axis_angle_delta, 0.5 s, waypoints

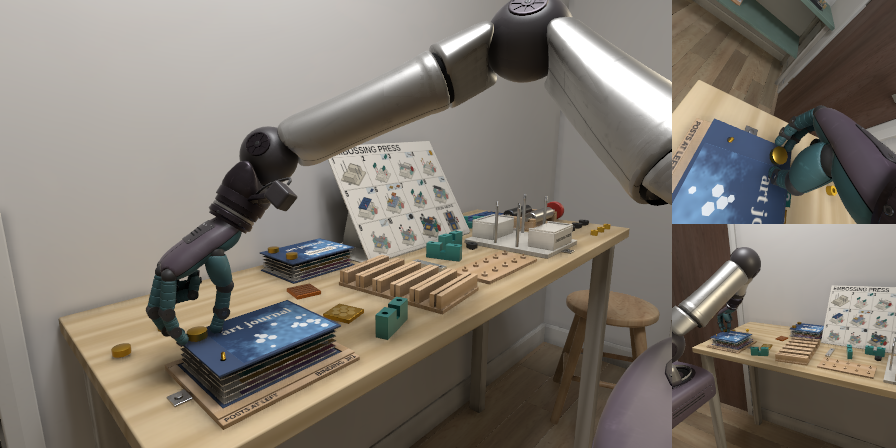R 568 217 64, 1 0 -100, 24 97 0, 28, tips 15 25 125, 24 68 126, 6 69 125, -10 40 66, -22 39 59. Base. Camera 83 433 298, 71 -67 -21, -69 -72 -3

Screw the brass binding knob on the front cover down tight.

position: -0.2 0.0 -0.1; rotation: -0.08 0.06 -0.99 0.5; gripper: 0.5; thumb: 0.0 1.0 0.0; index: 0.0 -0.5 -0.1; middle: 0.0 -0.4 0.0; ring: 0.0 0.0 0.0; little: 0.0 0.0 0.0
base: 0.0 0.0 0.0
